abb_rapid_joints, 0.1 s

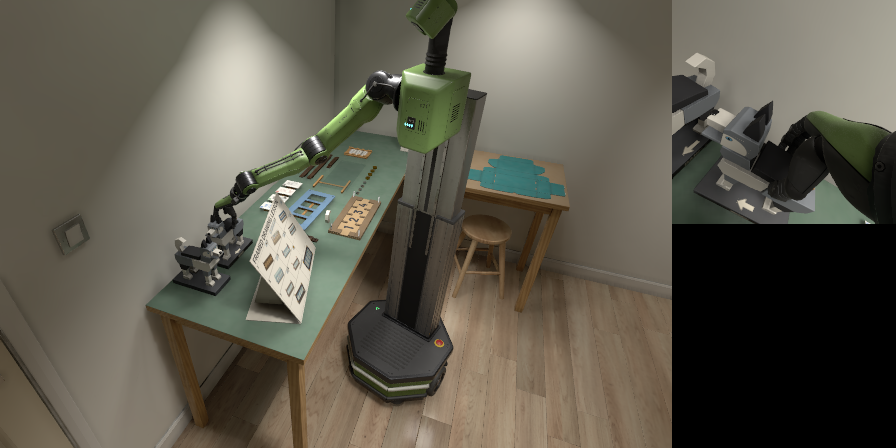R joints 24 34 49 -57 64, 514 -571 145, 5 2 -100, 28 -96 -1, 45, tips 15 15 125, 24 75 126, 6 75 125, -10 43 56. Torso joints 917. Base. Camera 1297 588 1072, -65 -51 -57, -62 78 2
MoveAbsJ [24.4,34.4,48.8,-57.0,64.5], vmax, fine, tool0;
g_MoveTo 45.1;
Set_thumb [15.0,14.9,124.6];
Set_index [24.1,74.9,125.9];
Set_middle [6.4,75.0,125.4];
Set_ring [-10.0,42.8,55.6];
Set_torso [916.8];
Set_base [0.0,0.0,0.0];

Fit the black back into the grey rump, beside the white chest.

g_MoveTo 50.4;
Set_thumb [14.9,11.9,124.6];
Set_index [24.2,79.0,125.9];
Set_middle [6.4,79.0,125.3];
Set_ring [-10.0,42.9,55.5];
